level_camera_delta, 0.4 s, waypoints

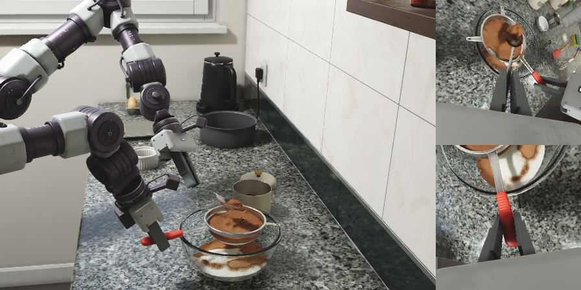R -102 586 948, 37 91 21, 50 0 -87, 22. L -40 520 1084, 45 71 -55, -48 -33 -81, 9. Camera 669, 1 36 93, 100 -2 0

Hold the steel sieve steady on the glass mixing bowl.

R500500500500500500478 L499491495478493526491
